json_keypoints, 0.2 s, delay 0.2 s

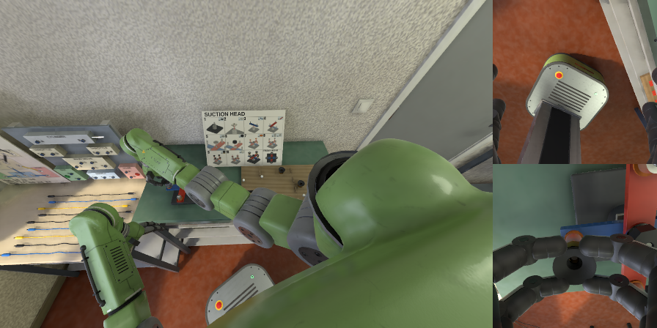R 631 27 104, 0 0 -100, -61 -79 1, 8, tips 19 -13 129, 18 11 130, -18 14 130, -18 -13 130. L 436 191 70, 0 0 -100, 48 -88 0, 126, tips 18 74 147, 18 -74 147, -18 -74 147, -18 74 147. Base. Head -35 52. Camera 97 -43 745, 51 -36 -79, -57 -82 0
{"right": {"points": [631.6, 27.9, 223.7, 639.8, 38.7, 103.6, 622.4, 16.2, 103.7], "thumb": [18.9, -13.0, 129.3], "index": [18.4, 11.3, 129.8], "middle": [-18.4, 13.8, 130.1], "ring": [-18.4, -12.8, 130.2]}, "left": {"points": [435.8, 190.7, 189.7, 470.6, 126.6, 69.6, 400.6, 254.8, 69.7], "thumb": [18.4, 74.0, 146.6], "index": [18.4, -74.1, 146.5], "middle": [-18.4, -74.1, 146.5], "ring": [-18.4, 74.1, 146.5]}, "base": [0.0, 0.0, 0.000], "head": [-0.610, 0.901]}

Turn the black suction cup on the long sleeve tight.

{"right": {"points": [631.1, 28.2, 225.1, 640.9, 27.8, 105.1, 620.9, 28.0, 105.1], "thumb": [18.8, -10.6, 127.7], "index": [18.4, 3.6, 125.6], "middle": [-18.4, 6.1, 126.3], "ring": [-18.4, -4.0, 125.7]}, "left": {"points": [435.4, 190.9, 189.7, 470.3, 126.8, 69.6, 400.2, 255.0, 69.7]}}
